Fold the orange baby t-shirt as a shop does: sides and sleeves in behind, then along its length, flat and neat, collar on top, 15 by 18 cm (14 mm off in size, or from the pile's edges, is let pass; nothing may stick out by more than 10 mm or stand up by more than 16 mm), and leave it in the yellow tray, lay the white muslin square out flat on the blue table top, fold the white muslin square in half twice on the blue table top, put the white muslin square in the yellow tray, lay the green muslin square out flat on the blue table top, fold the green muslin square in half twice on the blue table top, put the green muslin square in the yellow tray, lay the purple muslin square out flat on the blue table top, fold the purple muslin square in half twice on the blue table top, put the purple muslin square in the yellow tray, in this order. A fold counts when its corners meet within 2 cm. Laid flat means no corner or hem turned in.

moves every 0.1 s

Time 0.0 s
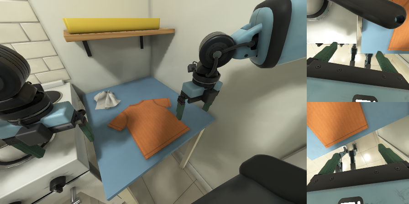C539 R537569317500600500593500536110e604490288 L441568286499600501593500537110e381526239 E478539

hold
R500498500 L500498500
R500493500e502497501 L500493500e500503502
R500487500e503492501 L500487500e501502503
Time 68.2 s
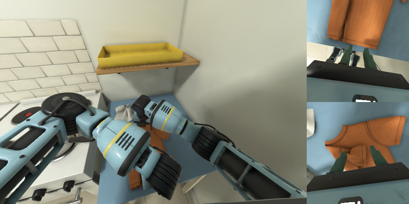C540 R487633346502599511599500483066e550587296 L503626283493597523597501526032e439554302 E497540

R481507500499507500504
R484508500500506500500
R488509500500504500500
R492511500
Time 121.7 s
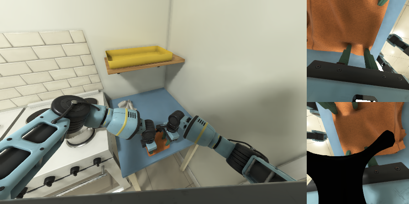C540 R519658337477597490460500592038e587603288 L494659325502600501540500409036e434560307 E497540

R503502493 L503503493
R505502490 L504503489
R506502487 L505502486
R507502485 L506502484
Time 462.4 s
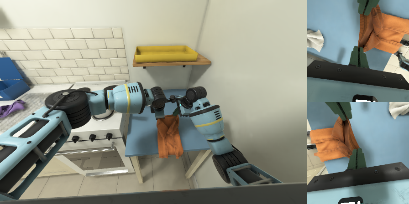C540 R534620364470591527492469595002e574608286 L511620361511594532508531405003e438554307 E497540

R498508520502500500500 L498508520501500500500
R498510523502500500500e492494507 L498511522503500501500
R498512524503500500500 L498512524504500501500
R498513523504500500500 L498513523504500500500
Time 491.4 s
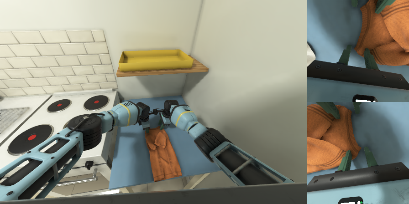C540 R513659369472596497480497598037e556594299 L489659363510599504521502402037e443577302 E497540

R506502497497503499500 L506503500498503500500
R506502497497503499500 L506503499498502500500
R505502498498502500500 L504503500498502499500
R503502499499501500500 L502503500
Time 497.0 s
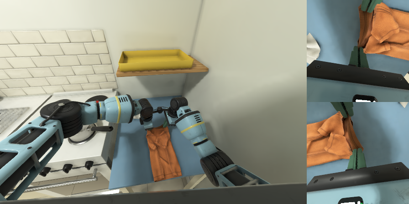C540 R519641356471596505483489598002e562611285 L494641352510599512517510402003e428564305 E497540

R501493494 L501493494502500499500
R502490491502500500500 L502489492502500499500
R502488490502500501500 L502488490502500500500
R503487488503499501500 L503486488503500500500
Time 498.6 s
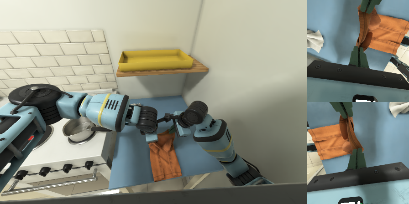C540 R524619330468592523484471594002e585615274 L500619326509595531517529406003e420548306 E497540

R502497490e514497497 L501497489
R501499494e507499498
R500499498 L501500498501500500500
L500501500
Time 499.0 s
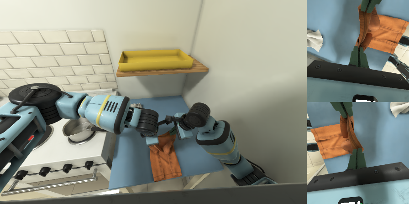C540 R524619328468592524483470594002e589614274 L500619323509594532517531406003e421548306 E497540

hold
hold
hold
hold
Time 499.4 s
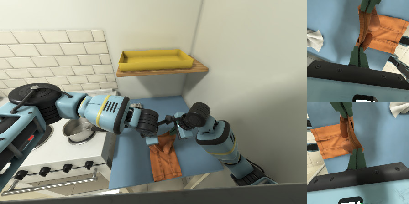C540 R524619328468592524483470594002e589614274 L500619324509594533517531406003e421548306 E497540

hold
hold
hold
hold
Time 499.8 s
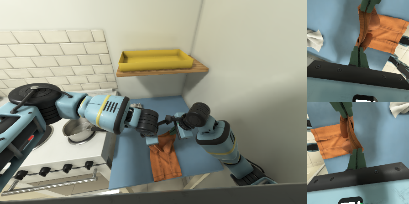C540 R524619328468592524483470594002e589614274 L500619324509594533517531406003e421548306 E497540

hold
hold
hold
hold
hold
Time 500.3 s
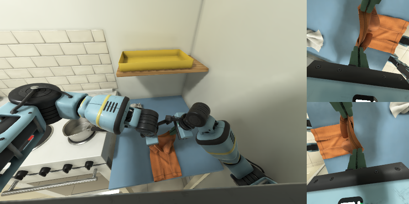C540 R524619328468592524483470594002e589614274 L500619324509594533517531406003e421548306 E497540

hold
hold
hold
R501500501 L501500501
R501500502 L501500502 B498500500
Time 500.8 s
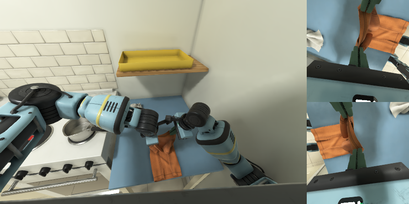C540 R524619328468592524483470594002e589614274 L500619324509594533517531406003e421548306 E497540

R501500503 L502500503 B497501501
R502500504 L502500504 B495502501
R503500506 L502500506500501500500 B494502501
R503500507 L503500507 B492502502
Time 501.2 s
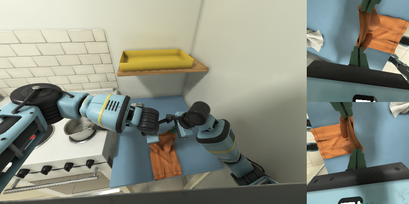C540 R525619330468592524483470594002e589613274 L501619326509594532516531406003e422548306 E497540

R504500508 L504499509 B491503502
R505500510501501500500 L505500510 B490503502
R504500511 L505500511 B489503502
R505500512 L505500512501501500500 B487504503
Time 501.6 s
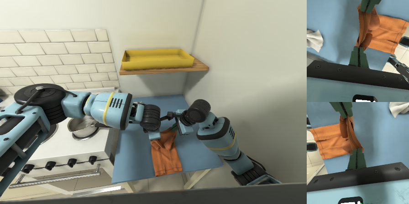C540 R527619334468592525484469594002e590612276 L503619330509594532516530406003e424549306 E497540

R506500512 L505500513 B486504503
R506499513500501500500 L505500514 B486504503
R507499514 L506499515 B485504503
R507500515500501500500 L507500516500501500500 B485505504
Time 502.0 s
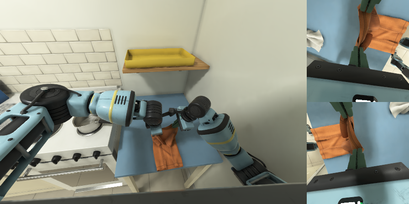C540 R529619339469592525485469594002e590610277 L505619335509594533515531406003e426549306 E497540

R507500515 L507500515 B484505504
R506500515 L506500515 B484505504
R507500515500501500500 L506500516 B484505503
R507500515 L507500516500501500500 B484504503
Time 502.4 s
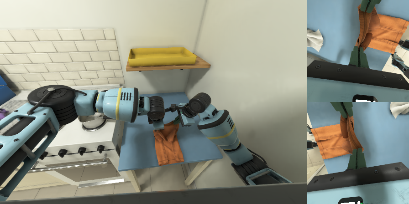C540 R532619346469592525486470594002e590608281 L508619343510594532514531406003e430550307 E497540

R507500515501501500500 L507500515 B484504503
R507500514 L507500515 B485504504
R507500513500501500500 L506500514501501500500 B485505504
R506500513 L506500514e510499500 B486505503
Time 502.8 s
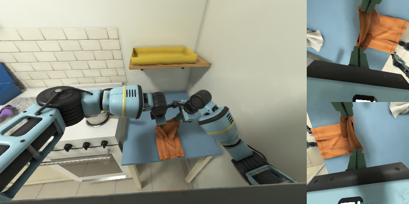C540 R535619353469592526487469594002e591606283 L511619349510594532513531406003e434551307 E497540

R505500512 L505500513e510499500 B487504502
R505500512 L506499512e509500500 B488503503
R506500511500501500500 L506501511500501500500e508502500 B489503503
R505500509 L505500510 B490503502
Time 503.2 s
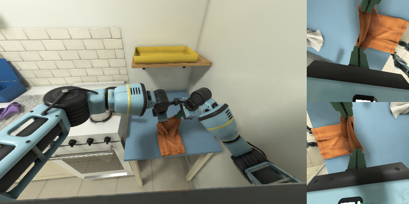C540 R537619357469592525487470594002e590604285 L513619354510594532512531406003e438552307 E497540

R503500508 L503499508 B491503501
R503500506 L502500507 B493502502
R503500505 L503501506 B494502502
R503500505 L503500505 B496501501
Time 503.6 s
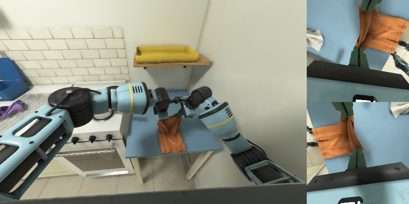C540 R539619360469592526488470594002e590603286 L514619357510594532512531406003e441552307 E497540

B497501500
R500500501 L500500501
hold
hold
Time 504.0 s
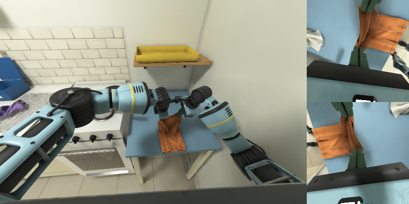C540 R539619361469592526488469594002e590603287 L515619358510594532512531406003e442552307 E497540

hold
hold
hold
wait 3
Re495503499
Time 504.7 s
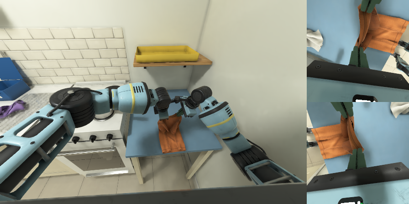C540 R539619361469592526488470594002e590603287 L515619358510594532512531406003e441552307 E497540

Re485509498
Re477513496
Re473514496
Re472512496
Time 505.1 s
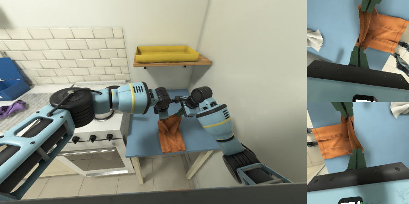C540 R539619361469591526488469594002e582607285 L515619358510594532512531406003e442552307 E497540

Re471510496
Re478507497
R499501499
hold
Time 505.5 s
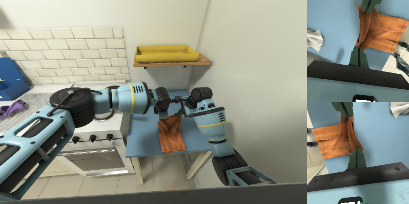C540 R539619361469591526488469594002e573611284 L515619358510594532512531406003e442553307 E497540

hold
hold
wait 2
L500500499
R501500496501500500500 L501500496501500500500
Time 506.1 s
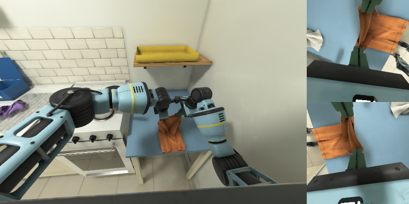C540 R539619361469592526488469594002e573611284 L515619358510594532512531406003e441552307 E497540

R502500492502500500500 L502500492502500500500
R503500488503500501500 L502500488504500500500
R503500487504500501500 L502501486504501500500
R503502485505500501500 L503502484505501499500
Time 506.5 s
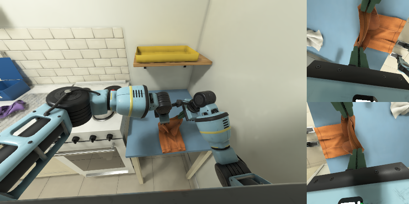C540 R540619356469590530488465593002e575614279 L516619353511593536511535407003e440552307 E497540

R503503483505500501500 L503502483505500499500
R503503481506500501500 L503502481506500499500
R503504480507500501500 L503504480506501500500
R503506480507500501500 L503506479507501500500
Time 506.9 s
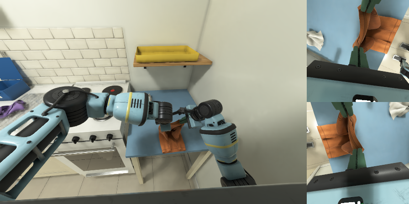C540 R542621347467586539489455589002e578620269 L517621344512588545511544411003e438552307 E497540

R503508479507500501500e504514469 L503507479507501499500e500500500
R503510479507500501500 L503509479508501499500
R503512479508500501500 L503511479508501499500
R503513481508500500500 L502513479508501499500
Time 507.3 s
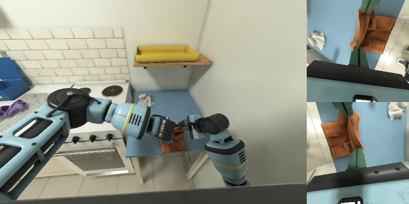C540 R543625338466581548490446583002e581626254 L518625335514582555510554417003e438553307 E497540

R503513482508500501500 L502513481508502499500
R502513483508500501500 L503514483508502499500
R502514484508500501500 L502514485508501500500
R502514487507500501500 L502514487508501500500
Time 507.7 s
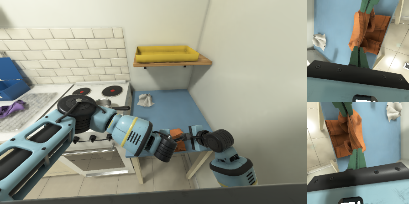C540 R544631331465574557491436577001e584628238 L519631328516575564509564423003e441559307 E497540

R502514488507500501500e500501467 L502513488507501500500
R502513490506500501500e499500470 L501513490506500500500
R501512491505499501500e501499474 L501512491506500500500
R501510493505499501500 L501510493505501500500
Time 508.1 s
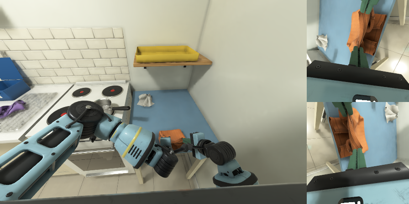C540 R544636327463568563491430571001e584628225 L520637324517569571509570429003e444564306 E497540

R502510494504500501500 L501509495504501500500
R501505497 L501505497
hold
hold
hold
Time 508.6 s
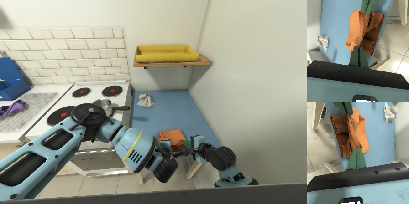C540 R544638326463566565492428569001e585628220 L520638323518567572508572431003e446567305 E497540

hold
hold
R499496504498500500500 L499495504498500500500
R499491508496500499500 L498490508496499500500e495487503
R498486512494500499500 L498487511494499500500
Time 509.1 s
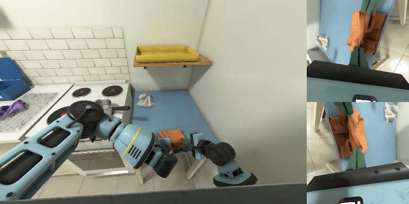C540 R544636328463569562491431572001e585628225 L520636325517570570509569428003e444564306 E497540

R498485513493501499500 L499486513493499500500
R498484516492501498500 L498485516492499500500
R497484519492500498500 L497483519491499500500
R497483522491500499500e492495548 L497483522491499501500
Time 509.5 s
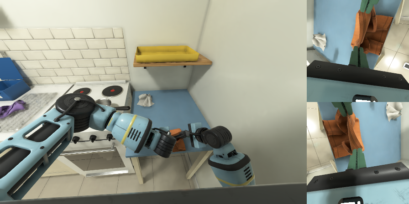C540 R543629336466577554490440579001e583628241 L518629333516578561510560421003e440558307 E497540

R497483524491500499500e490492549 L497483525491499501500
R496483528491500499500e490488550 L497485528491498501500
R496485531491500499500e490484550 L496485531491498502500
R495490533491500499500e490482545 L496490533491498502500
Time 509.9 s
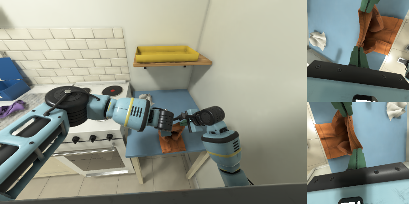C540 R542622348467584543489451587001e579623262 L517622345512586550510549413003e438551307 E497540

R495495533493500499500e490482540 L495495534492498502500
R495497534494500499500e490481535 L495497534494499501500
R495499534495500499500 L494499534495499501500
R495499533 L495500533497499501500
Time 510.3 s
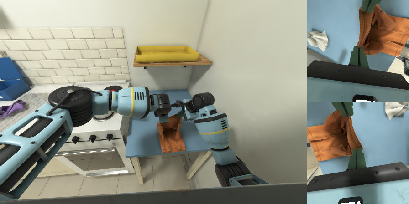C540 R540621361468588536489459590001e575615278 L515621358510590543511542410003e441552307 E497540

R495503530499500500500 L495504531
R496508527 L496507528
R496511525 L496511525
R497514522 L497514521
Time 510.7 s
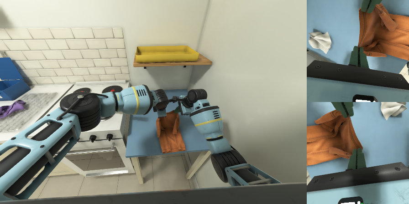C540 R538624373468588535489460591001e572609286 L513624370509591541511540409003e446556307 E497540

R498514519 L497514518
R498514515 L497513515
R498512511 L498512512
R499507506 L499507507
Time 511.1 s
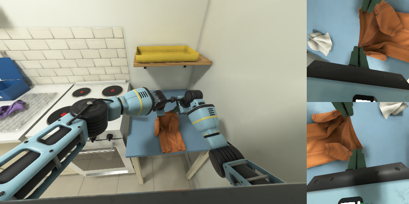C540 R537630380468588535489460591001e570606289 L512630377509590542511541409003e451561305 E497540

R500502502
hold
hold
hold
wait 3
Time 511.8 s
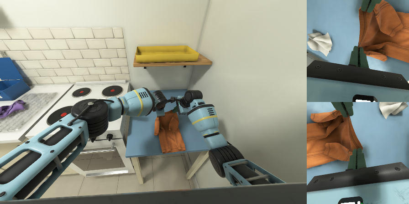C540 R537630381468588535489459591001e570606289 L512630378509590542511541409003e451562305 E497540

R499500498 L499500498 B502499500
R498500495 L498500495 B505499499
R497501492 L497500492e491493503 B508498498
R495501491 L495501490 B511497498
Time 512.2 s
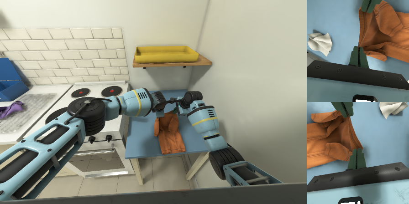C540 R536630379468588535489459591001e570607288 L512630376509590542511541410003e449561306 E497540

R495500489500499500500 L495500489 B513497498
R495500488 L495500488499499500500 B513497498
R495500489 L495500488 B512497498
R496500490 L496500489 B510497498
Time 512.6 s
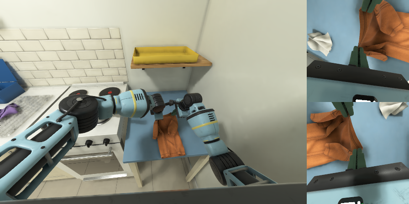C540 R533630373468588535488459591001e570610284 L509630370509590542512541409003e443558306 E497540

R497499493e496505496 L498500492 B508497498
R499500496 L499500496 B505498499
R499500498 L499500498
R499499498 L499499499
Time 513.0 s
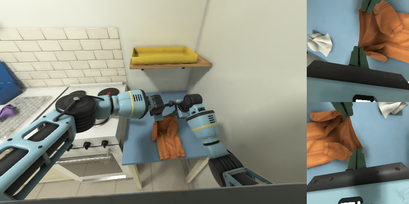C540 R533630371468588535488459591001e569612283 L508630368509590542512541409003e441558306 E497540

R498499497 L499499497 B501500500
R499501497 L499500496 B502500499
R499501498 L498501497 B504499499
R498500497 L498501497 B505499499
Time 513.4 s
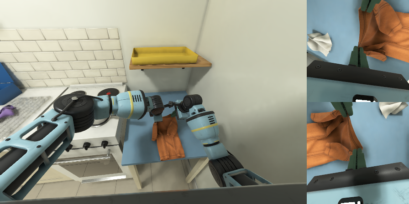C540 R532630370468588535488459591001e569612282 L508630367509590542512541409003e440558307 E497540

R498499495500499500500 L498500496 B505499499
R498500494 L498500494 B506498499
R497501493 L497500493 B507498499
R497501493 L497500493 B508498499
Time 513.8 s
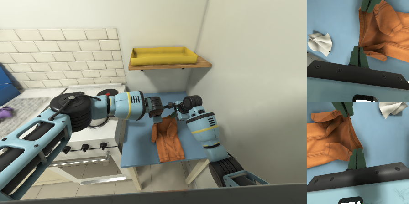C540 R531630368467588535487459590001e569613281 L507630364509590542512541410003e438557307 E497540

R497500493 L497500492500499500500 B508498498
R496499492 L497500491 B508498498
R496500491 L497500491 B509498498
R497501490 L496500490 B510497499
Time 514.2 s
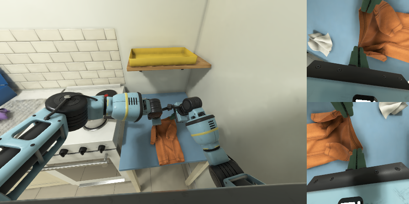C540 R530630364467588535487459590001e569615278 L506630360508590542513541410003e435557307 E497540

R496500491500499500500 L496501490 B510497498
R496500491 L496501490 B510497498
R496500490 L496500489499499500500e496495500 B510497498
R496500489 L496499489 B510497498
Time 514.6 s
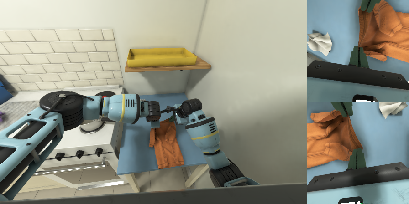C540 R528630360467588535486459590001e570617276 L504630356508590542514541410003e432555307 E497540

R496500490 L497499490 B511497498
R496501490499499500500 L496501490 B511498498
R496500491 L496500490 B510498498
R496500490 L496500490 B510497498
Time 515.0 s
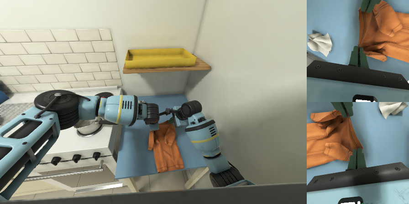C540 R526630355467588534486459590001e569619273 L502630351508591542514540410003e429554306 E497540

R497500490 L496500489500499501500 B510497498
R497500491 L497500490 B510497499
R496500492 L497500492 B509498499
R496500492500499500500 L496500492 B509498498
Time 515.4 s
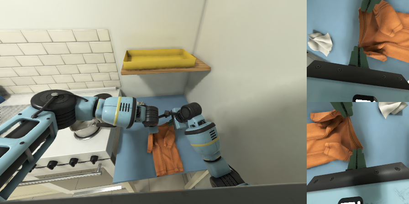C540 R525630352467588534486460590001e569620271 L501630348507591542514541410003e427554306 E497540

R497500491 L497500491 B508498498
R498500492 L498500492 B507498499
R498500494e496503495 L498500493 B506498499
R498500495 L497500494 B506498499
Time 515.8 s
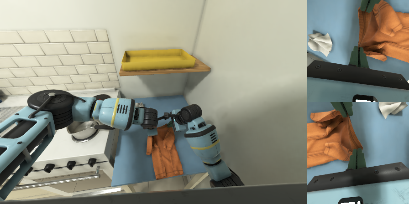C540 R524630349466588534485459590001e569621269 L499630344507591542514541410003e425554306 E497540

R497500495 L498500495 B506499499
R498500496 L499500496 B505499499
R499500497 L499500497 B503499499
R500500497 L499500497 B502499499
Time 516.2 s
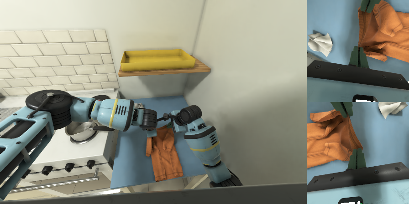C540 R523630347466588534485459590001e568622267 L499630343507591542514541410003e425554306 E497540

hold
R500500499
hold
L500500499500499499500
hold
